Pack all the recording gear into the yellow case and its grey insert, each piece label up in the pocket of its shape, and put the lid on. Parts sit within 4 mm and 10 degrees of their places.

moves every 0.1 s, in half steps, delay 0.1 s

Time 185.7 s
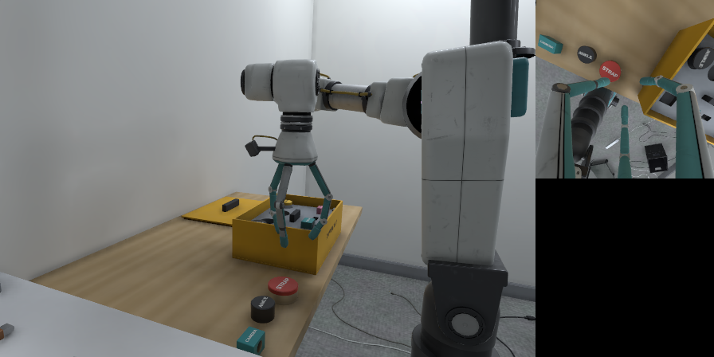C511 R510559398500600501543499590066t500461700i534520700m466520699e526483486

R485550454
R493542475498500502500
R497532488
R501520494
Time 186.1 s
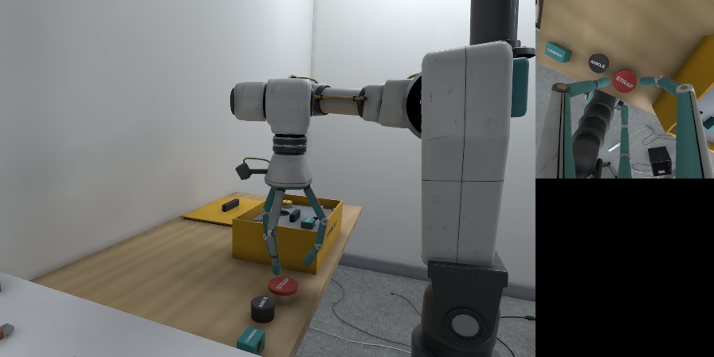C511 R507567391500600500543500590066t500461700i534520700m466520699e516487478

R502512498
hold
hold
hold
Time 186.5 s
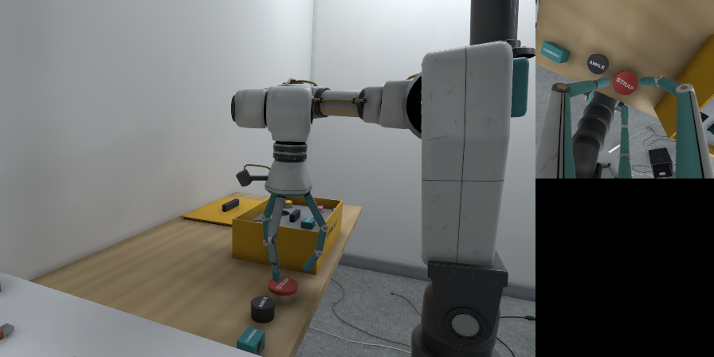C511 R507570391500600500543500590066t500461700i534520700m466520699e516489478

R500498496
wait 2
R500506498
R498516498
R498530500500502500500
R498538500
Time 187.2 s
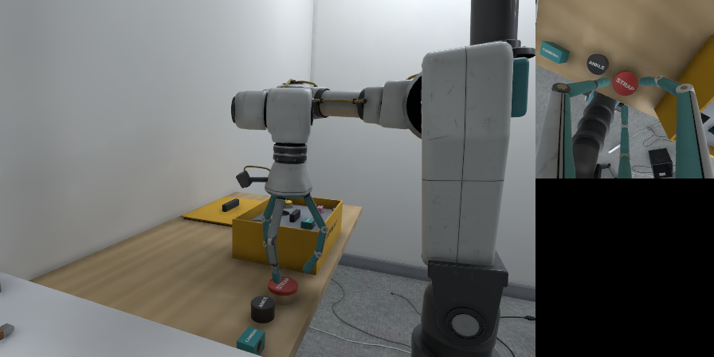C511 R507571391499600500543500590066t500461700i534520700m466520699e516490478

R498540498
R498532498
R500522498
R502512498t500503500i497498500m502499500
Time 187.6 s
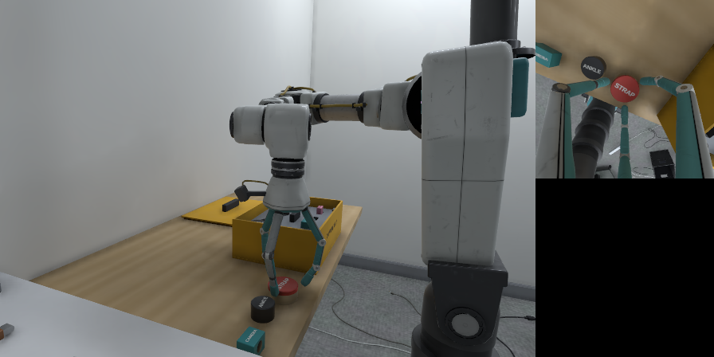C511 R507577391500600500544500590066t500461700i534520700m466520699e516494478

Rt500505500i495497500m504498500
Rt500506500m504498500
Rt500506500i495497500m504498500
Rt500501500i495497500m504498500
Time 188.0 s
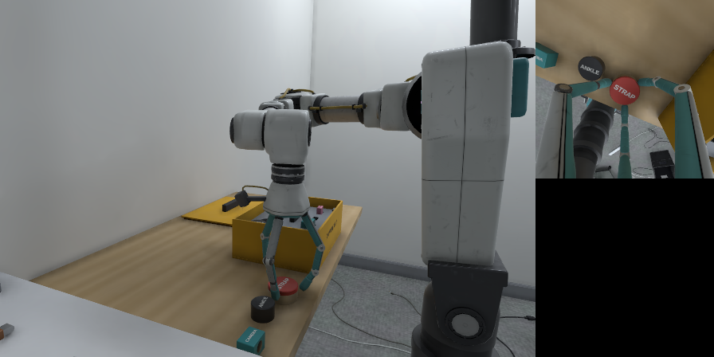C511 R507579391500600500544500590058t500465700i530517700m469518699e516496478

Ri500499500m504498500
Rt500502499i499499499m501500500
Rt500508498i493496498m505497499
Rt500512498i487493497m510494498
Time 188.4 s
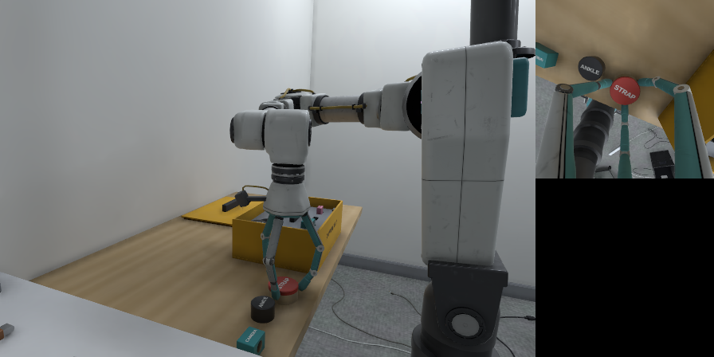C511 R507579391500600500544500590055t500467700i530518700m471517700e516496478

Rt500513497i483490496m514491496
Ri484489496
R500492496
R500480498t500511498i485489496m514492496
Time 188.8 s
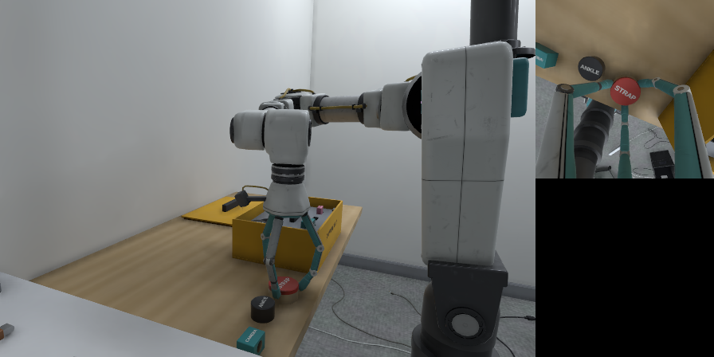C511 R507579391500600500544500590052t500469699i528518700m472516699e516496478

R500452500
R501422506
R501392526500504498500e537434530
R502376553500506498500e565428549
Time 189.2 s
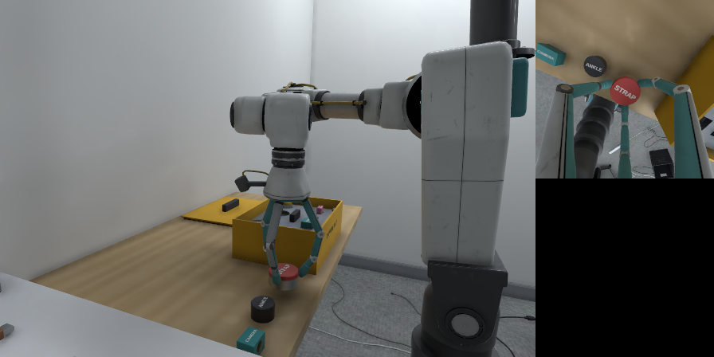C511 R507570392499600500544500590052t500469699i529517700m472516699e516492479

R503386587500512498500e602440576
R503408615500516500500
R503442633500522500500
R503470641502528500500
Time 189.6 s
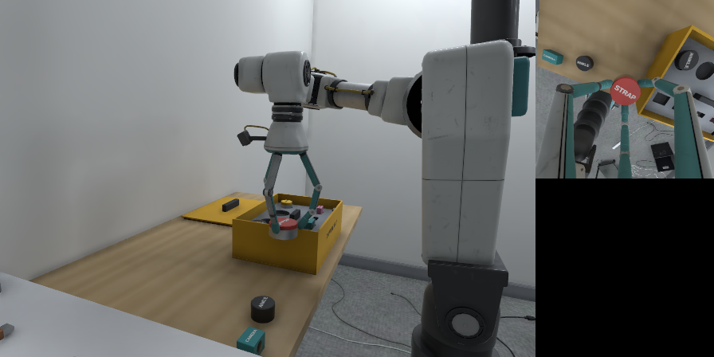C511 R507552408500600499551501586052t500469699i529517700m472516699e531481490

R503488641502532498500
R502496643502534498500
R503498641502534500500e646516540
R505498641502532500500
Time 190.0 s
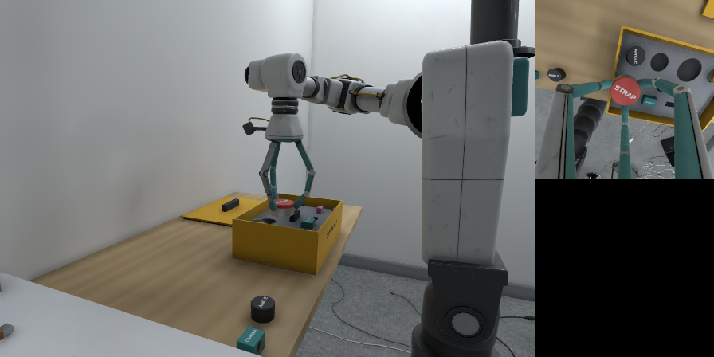C511 R507549433500600499566500575052t500469699i529517700m472516699e558483502

R503496639502528500500
R503496637502522500500
R503498623502516500500
R503498603502510500500
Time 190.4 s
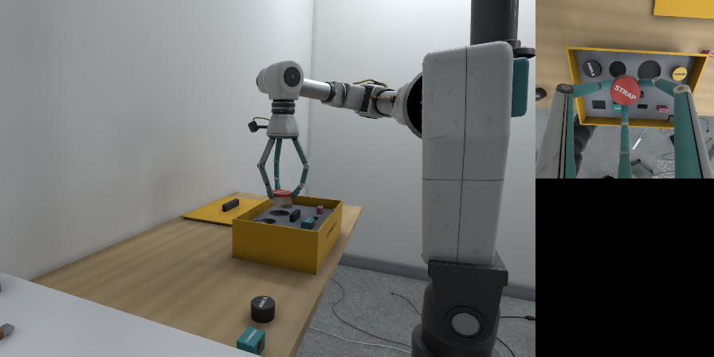C511 R508549458500600499578501563052t500469699i529517700m472516699e580486506

R502500571
R501502544
R500508520
R499510508
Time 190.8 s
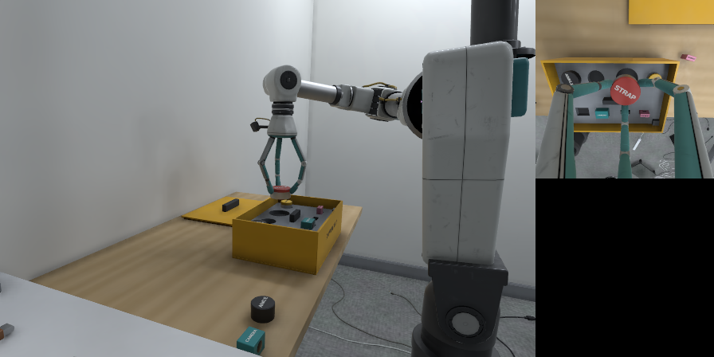C511 R508550471500600499579501561052t500469699i529517700m472516699e588488506

R500510500
R500508498
R500504496
hold
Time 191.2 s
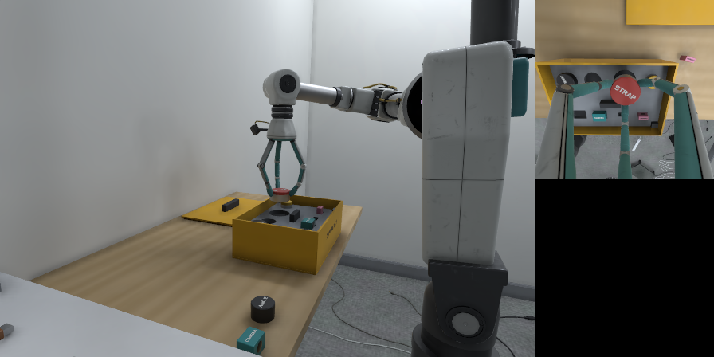C511 R508552472500600500580500561052t500469699i529517700m472516699e589489506

hold
hold
R500510496502500500500
R501524494504500500500
R501540494506500503500
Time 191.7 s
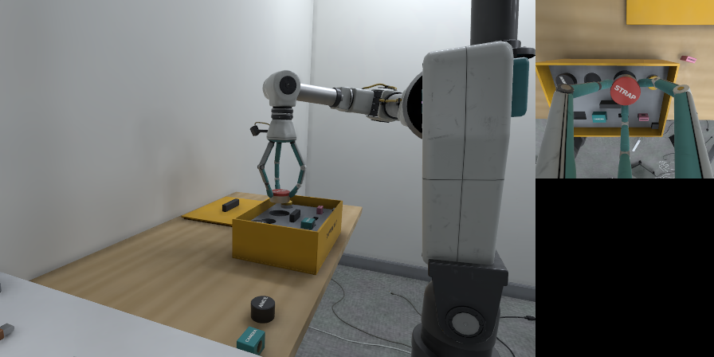C511 R508554472500600500579500561052t500469699i529517700m472516699e589489506

R501550494506500503500e504508498
R500550496
R500540496i485489496m514493497
R500526496
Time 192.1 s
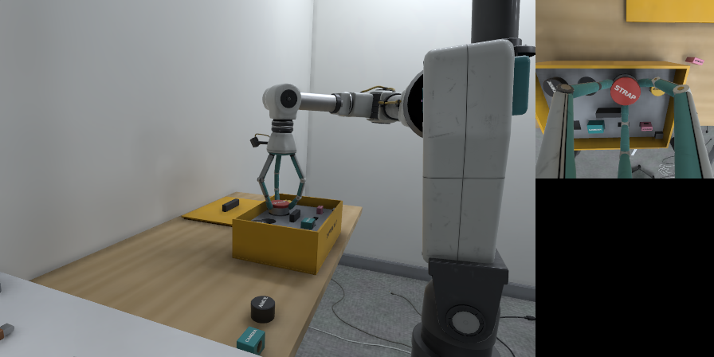C511 R508562472499600503579499561052t500469699i529517700m472516699e589490506

R500514496
hold
hold
hold
R502500498t500506499i492495498m507496498
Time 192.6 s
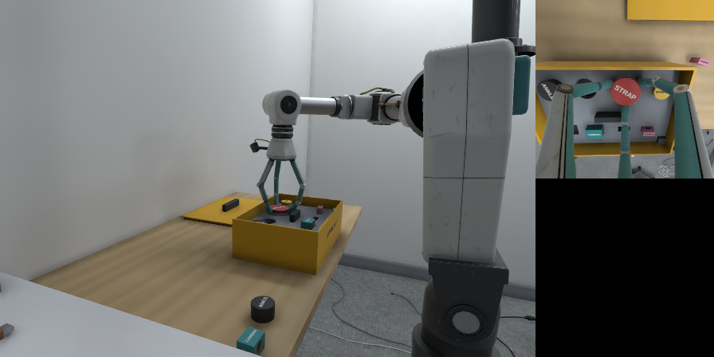C511 R507565471499600503579499561052t500469699i529517700m473517699e589491506

Rt500500501i499500500m500500501
Rt500499500i501500500m499501500
Rt500499500i501501500m499501500
Rt500498500i502501500m498501500
Rt500498500i502501500m497501500
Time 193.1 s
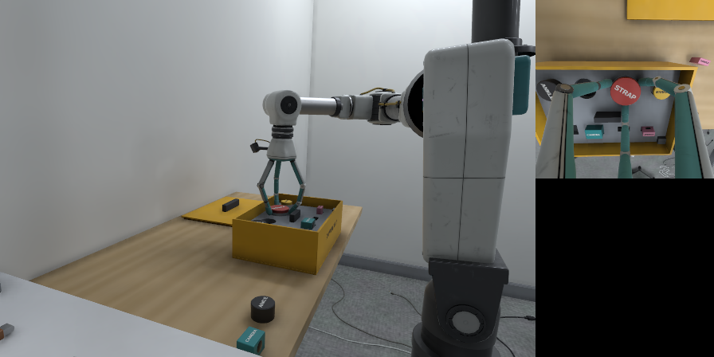C511 R508565472499600503579499561057t500466700i532518700m471518699e589491506

Rt500497500i502501500m496502500
Ri501500500
Rm497502500
hold
R500492496
R500484496
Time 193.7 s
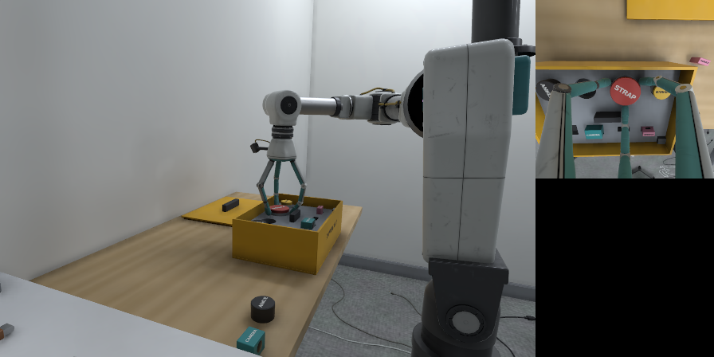C511 R508565472499600503579499561062t500463700i533519700m468520699e589491506

R499466492
R498444482t500499500m500499501
R495438455500502500500
R492450423
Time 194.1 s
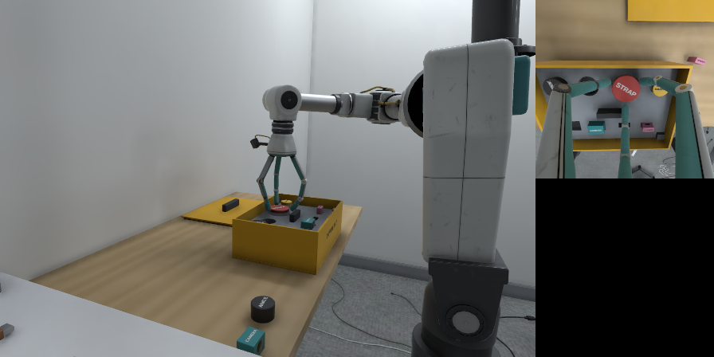C511 R507560471499600503579499561063t500463700i533519700m467520699e588490506

R490470392500504500500t500505500i495498500m504497500e432482499
R486484372500504500500m505497500e410480494
R485494360498506500500t500505500i495498500e393480486
R486498354498508498500t500505499i494496499m506496499
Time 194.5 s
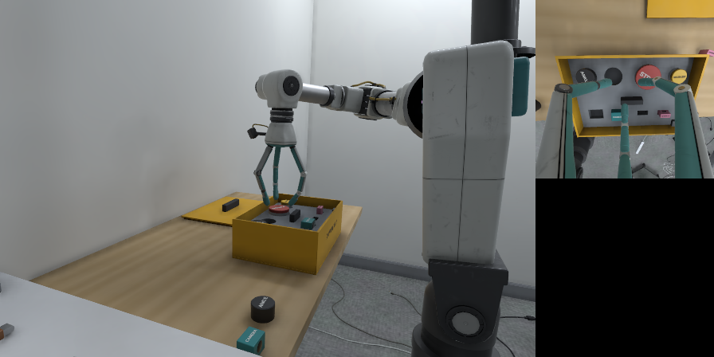C511 R506554455498600503581499559055t500466700i530517700m470517700e576487506

R486500354498508498500t500501500i499499500m501499500
R486498354498508500500
R486504354496510500500
R488512352496510500500e368492437
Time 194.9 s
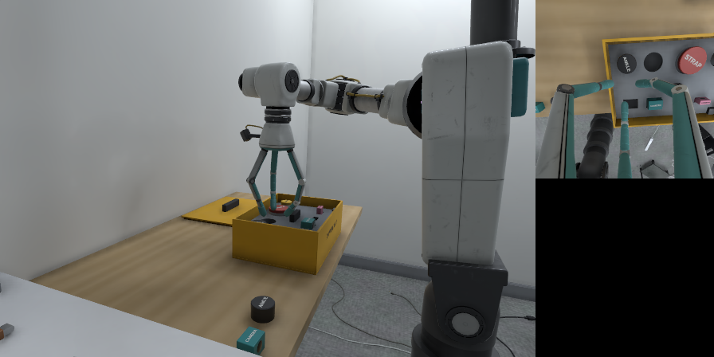C511 R503554429500600503583499555049t500469699i527515700m473515700e552484500

R488522354496508500500
R486532354498508500500
R486538356
R487542360498506500500
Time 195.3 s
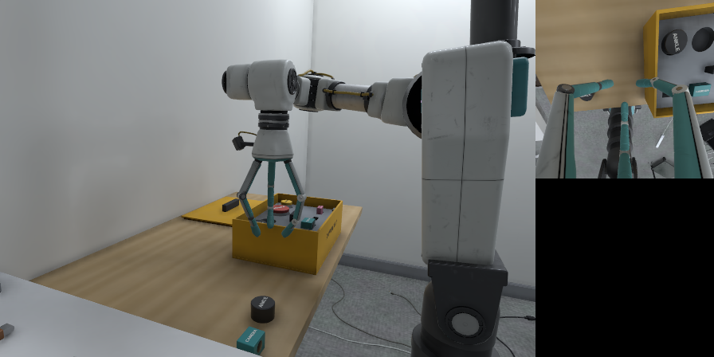C511 R500558404500600502586499551050t500469700i527516700m473515700e526483487

R490540374
R491538394
R495532421
R496526449498500502500
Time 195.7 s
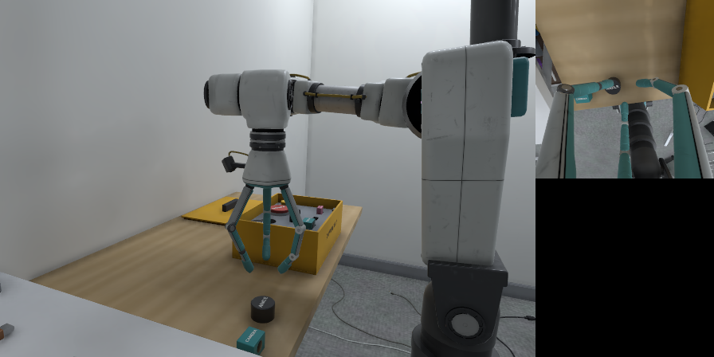C511 R498565381501600501588499548050t500469700i527516700m473515700e507487468

R499520474
R501514490
R500508496
hold
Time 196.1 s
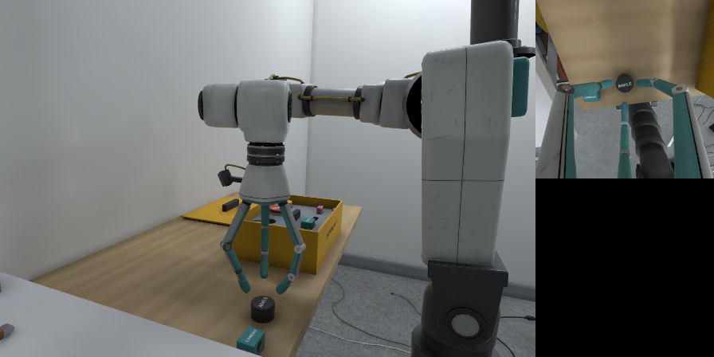C511 R497569375500600501588500548050t500469700i527516700m473515700e503489463

hold
hold
R502506498
R500516498
R500530498e502512504
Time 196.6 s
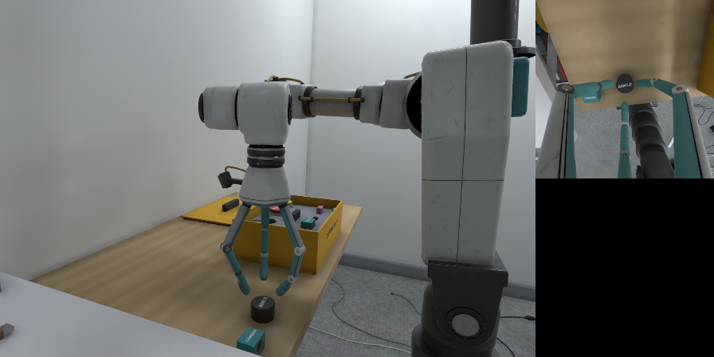C511 R497570375500600500588500548050t500469700i527516700m473515700e503490463

R498540498
R500540498
R500534498
R500522498
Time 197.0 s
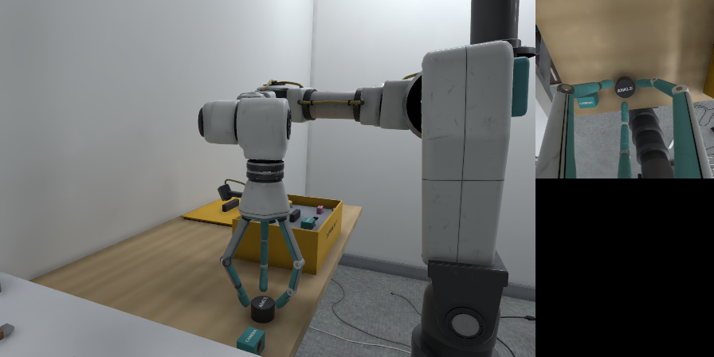C511 R497576375500600500588500548050t500469700i527516700m473515700e503493462

R500512498t500503500i497498500m503498500
Rt500505500i495497500m505497500
Rt500505500m505497500
Rt500505500i495497500m505497500
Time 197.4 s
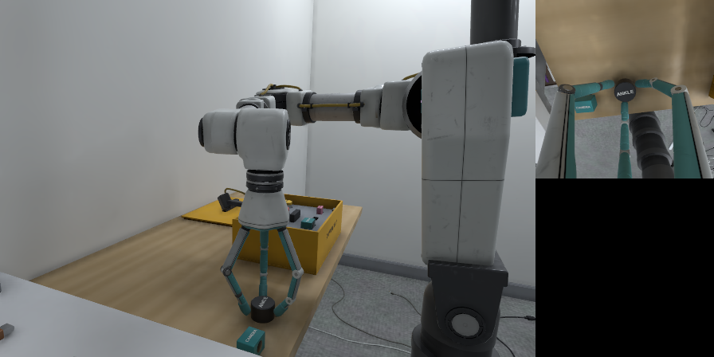C511 R497579375500600500588500548044t500472700i525514700m475514700e503494462

Rt500505500i495497500m505497500
Rt500502499i498499499m503499499
Rt500505498i492496497m508496497
R502500498t500509497i487493495m513493495
R502498498t500511497i485491495m515491495
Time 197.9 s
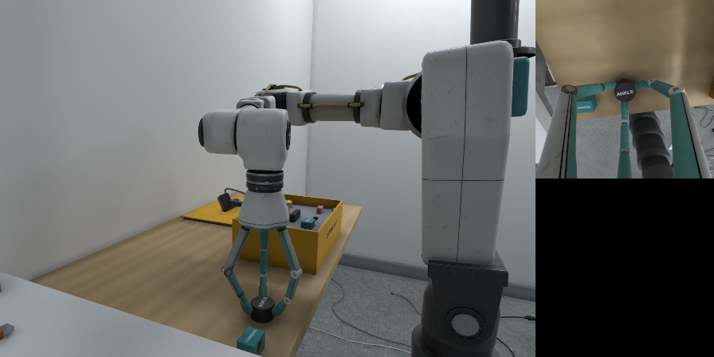C511 R497579375500600500588500548038t500475699i523513700m478513700e503494462

R502492498
R500480500
R501452508
R501422524
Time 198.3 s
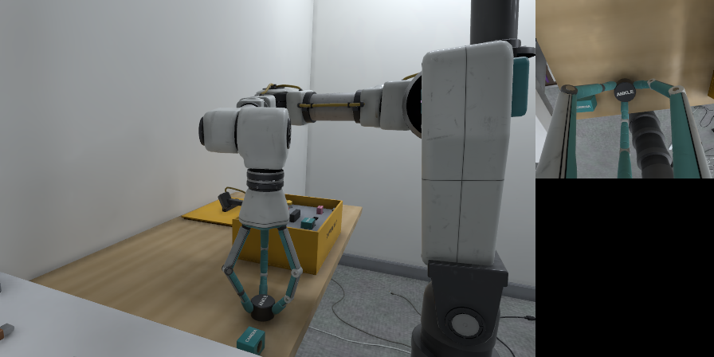C511 R497578375500600500588500548037t500476699i522512699m479512699e503494463

R502392557500502500500
R505378587
R505386615500504500500
R508408632500506500500
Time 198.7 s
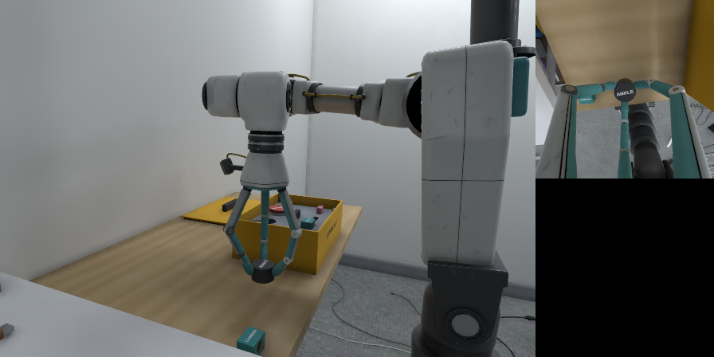C511 R497562384500600500588500548037t500476699i522512699m479512699e510485471

R507442642500508498500
R506470644500508498500e634500595
R505488641502508498500e635508585
R505494641502508500500e637510571
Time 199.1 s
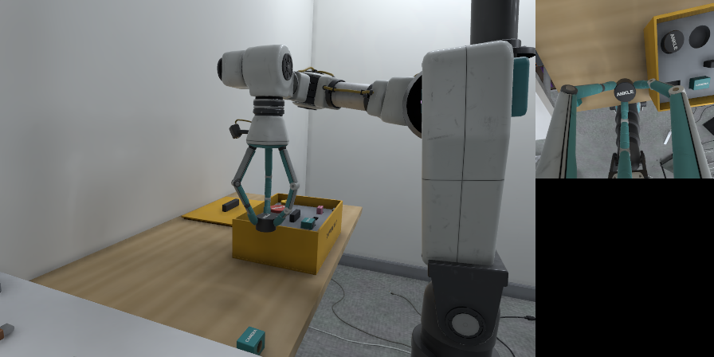C511 R498550408500600499590501544037t500476699i522512699m479512699e532481491

R505496641502508500500
R505498639502508500500
R506498629
R506498613502504500500
